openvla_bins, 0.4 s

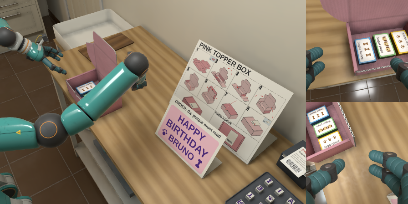R -88 -62 1090, -17 20 96, 97 -12 20, 34, tips 0 -26 146, 12 25 147, -12 25 147. L -388 -161 1249, 65 33 68, 37 64 -67, 96, tips 0 57 146, 12 -56 147, -12 -56 147. Base. Camera 912, 0 -72 -69

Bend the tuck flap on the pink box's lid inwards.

128 128 128 128 128 128 69 128 128 128 128 128 128 128 128 128 128 128 128 128 128 128 195 128 128 128 128 128 128 128 128 128 131 107 140
